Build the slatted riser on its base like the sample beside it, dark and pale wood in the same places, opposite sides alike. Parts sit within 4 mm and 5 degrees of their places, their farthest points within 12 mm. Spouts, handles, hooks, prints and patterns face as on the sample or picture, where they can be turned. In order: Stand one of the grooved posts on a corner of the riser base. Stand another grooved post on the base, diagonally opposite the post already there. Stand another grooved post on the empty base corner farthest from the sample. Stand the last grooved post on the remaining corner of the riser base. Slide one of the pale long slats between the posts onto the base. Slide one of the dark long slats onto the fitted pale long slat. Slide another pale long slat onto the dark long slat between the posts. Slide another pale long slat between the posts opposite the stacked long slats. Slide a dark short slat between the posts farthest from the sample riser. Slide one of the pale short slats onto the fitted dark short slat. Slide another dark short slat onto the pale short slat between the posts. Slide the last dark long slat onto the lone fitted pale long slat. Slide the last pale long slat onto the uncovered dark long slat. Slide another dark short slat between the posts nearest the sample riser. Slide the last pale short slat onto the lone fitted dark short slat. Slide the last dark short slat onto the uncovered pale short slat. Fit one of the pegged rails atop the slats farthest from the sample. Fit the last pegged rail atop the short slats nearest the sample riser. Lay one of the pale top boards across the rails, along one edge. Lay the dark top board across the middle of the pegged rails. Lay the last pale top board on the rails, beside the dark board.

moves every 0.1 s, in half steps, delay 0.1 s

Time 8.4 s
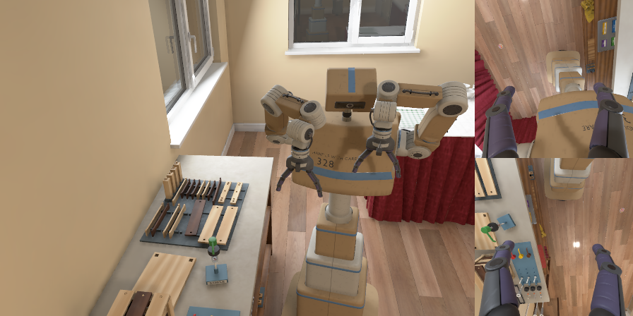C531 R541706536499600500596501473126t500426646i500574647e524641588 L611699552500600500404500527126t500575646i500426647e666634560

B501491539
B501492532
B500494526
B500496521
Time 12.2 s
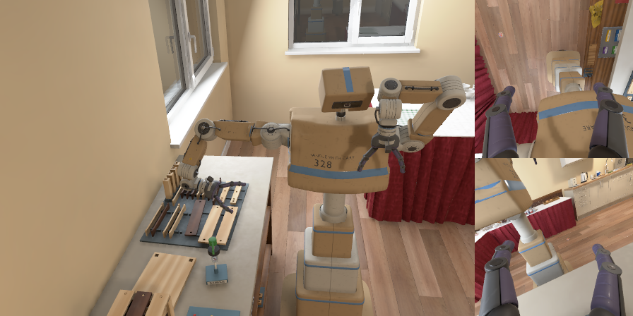C531 R478760615589523461455538419126t500426646i500574647e454687653 L616699556500600500401500514126t500575646i500426647e670634570

R455492636520500552500e536396526
R453500618516486560500e530408500
R445502600514476564500e526420482
R435498584512470564500e524426470
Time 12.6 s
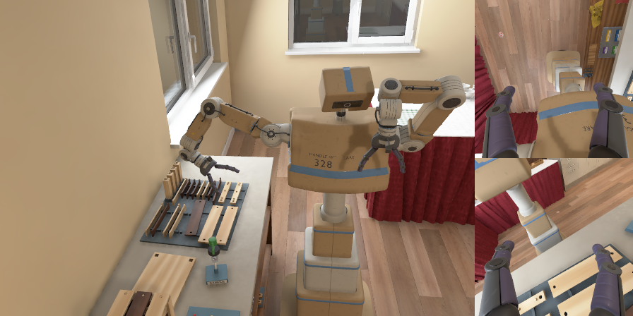C531 R467760643573560467443527423126t500426646i500574647e461667656 L616699556500600500401500514126t500575646i500426647e669634570

R430490566510466560500e520436462
R428482548508466556500e518444458
R430476534506468552500e518452456
R434470522506470546500e518456454
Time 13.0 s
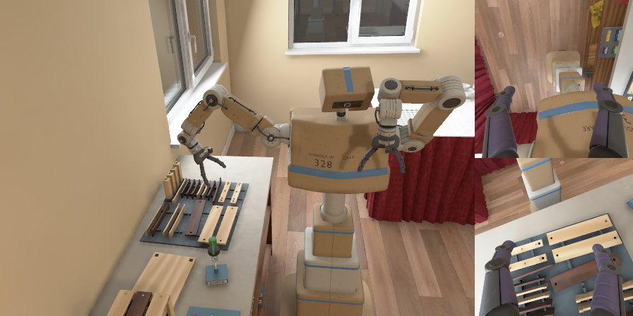C531 R450759656546588486455510411126t500426646i500574647e466654647 L616699556500600500401500514126t500575646i500426647e669634570

R440466510504472540500e516464458
R448466502502474534500e514472462
R458470498502478528500e512478466
R466474494502484524500e508484472
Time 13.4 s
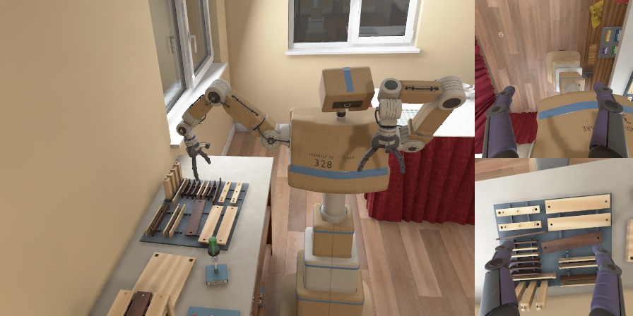C531 R437753658522598496472502404126t500426646i500574647e469648638 L616699556500600500401500514126t500575646i500426647e669634570

R474480494500488518500e506488478
R484484496500492512500
R494490498500494506500
R500494500500498502500
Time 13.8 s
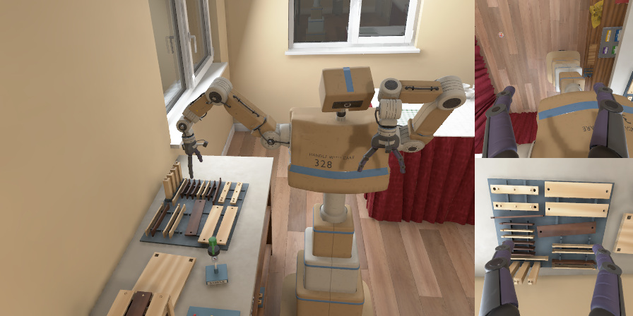C531 R431750656511599498480500402126t500426646i500574647e470646635 L616699556500600500401500514126t500575646i500426647e669634570

hold
hold
hold
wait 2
R506496504
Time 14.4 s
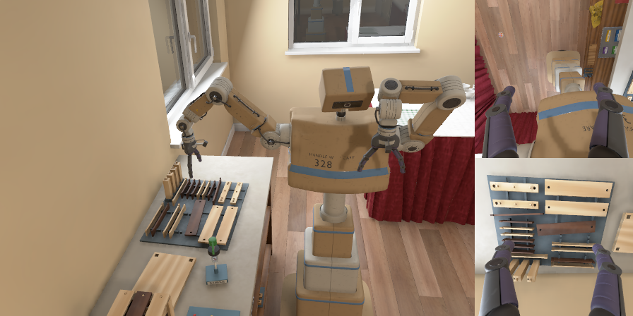C531 R431750656510599498481500402126t500426646i500574647e470646635 L616699556500600500401500514126t500575646i500426647e669634570

hold
R504496502
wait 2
E498500
E484501
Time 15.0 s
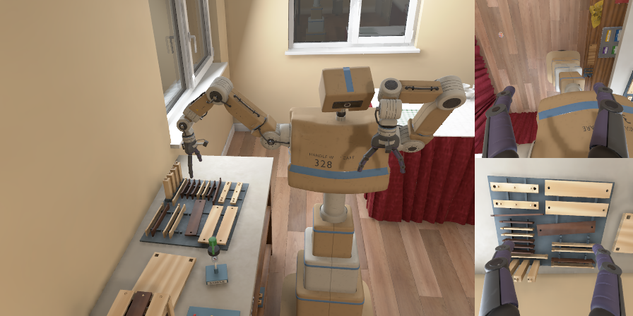C531 R431749656510599498481500402126t500426646i500574647e471645635 L616699556500600500401500514126t500575646i500426647e669634570

E458502
E426503
E395505
E368506
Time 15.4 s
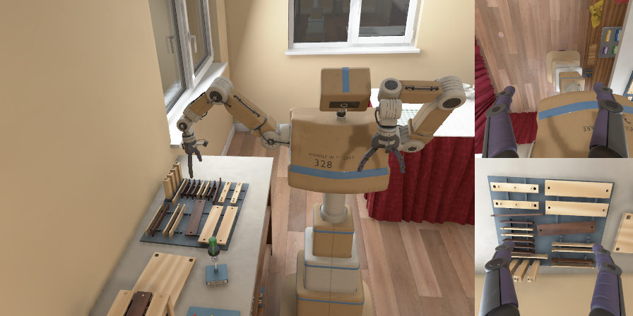C531 R431749656510599498481500402126t500426646i500574647e471645635 L616699556500600500401500514126t500575646i500426647e669634570

E350507
E344507
E346507
E359506
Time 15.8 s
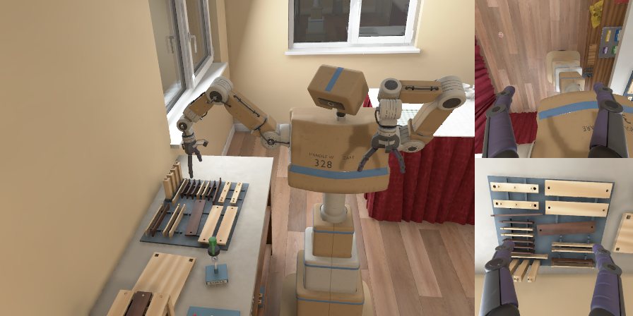C531 R431749656510599498481500402126t500426646i500574647e470645635 L616699556500600500401500514126t500575646i500426647e669634570

E381505
E412504
E445502
hold
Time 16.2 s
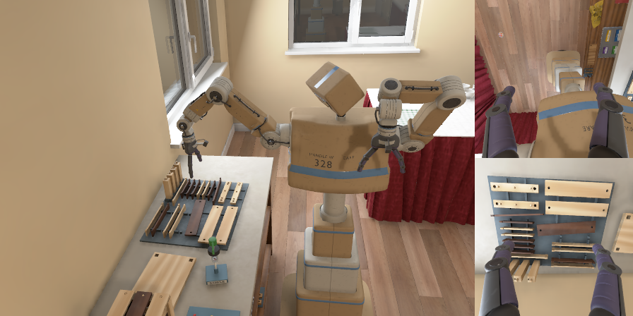C531 R431749656510599498481500402126t500426646i500574647e471645635 L616699556500600500401500514126t500575646i500426647e669634570

hold
hold
hold
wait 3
R502506502e507506518 L504508503e496510499
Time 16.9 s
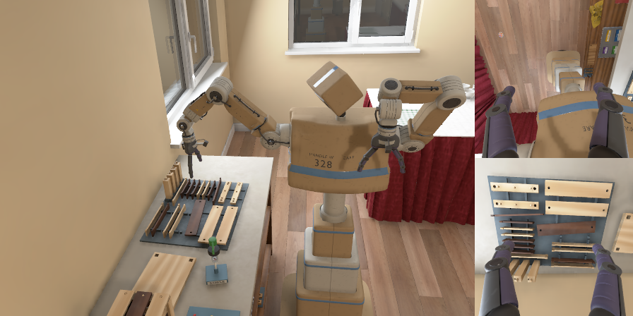C531 R431749656510599498481500402126t500426646i500574647e470645635 L616699556500600500401500514126t500575646i500426647e669634570

R502522502e514520540 L504524503e496526499
R504536501e517534548 L504538503e496540499
R504540503e513544546 L504542503e496544499
R502534502e512544541 L502536500e496540501
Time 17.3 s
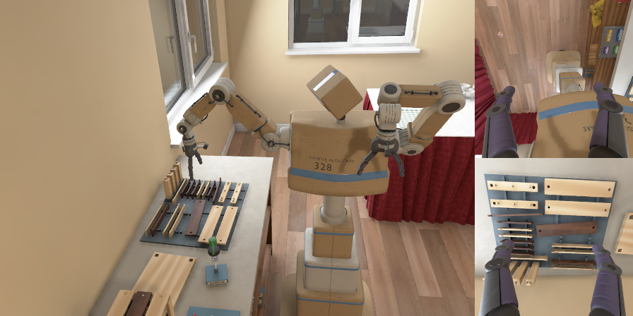C531 R432756656510599498481500402126t500426646i500574647e474652644 L616705556500600500401500514126t500575646i500426647e669642570

R502520502e508532538 L502522500e497524504
Re504518529 L504506503e498508502
hold
hold
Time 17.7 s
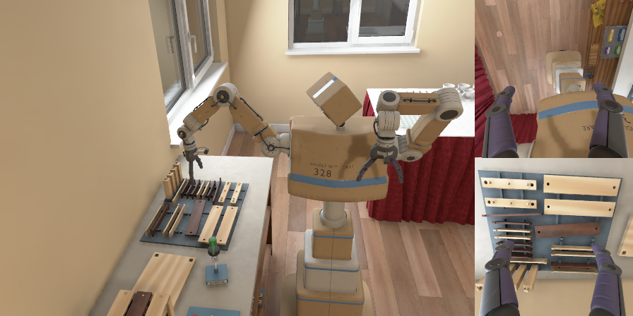C531 R431760656510599498481500402126t500426646i500574647e475656650 L616709556500600500401500514126t500575646i500426647e669645570

hold
R499476504500500502500t500504500i500496500
R490458510501500506500t500512500i500488500
R461464531503500517500t500512500
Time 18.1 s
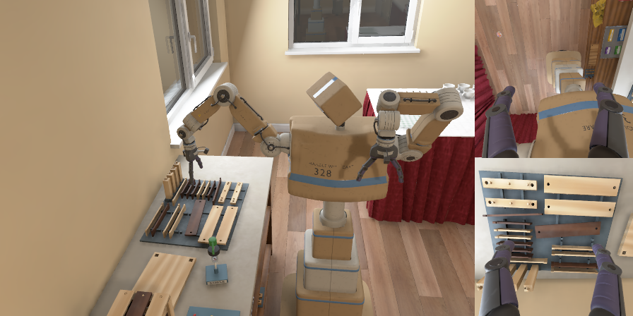C531 R431757657509600498481500402126t500428646i500571647e477654650 L616710556500600500401500514126t500575646i500426647e669645570

R430484553504500529500t500510499i500489499
R404508568506500540500t500507500i500489500
R395522575507500544500t500505500i500489500
R395534577509500545500t500505500i500488500
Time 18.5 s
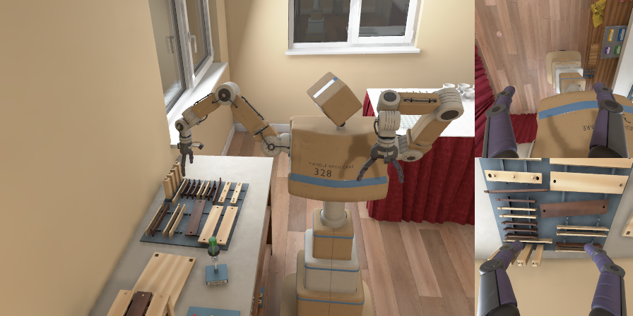C531 R414756668487599501481499402098t500442646i500556647e475659656 L616710556500600500401500514126t500575646i500426647e669645570

R399542573509500545500t500506500i500489500
R411552568508502542500t500507500i500488500
R423558558507502536500t500508500i500488500
R447558538505500526500t500508500i500488500
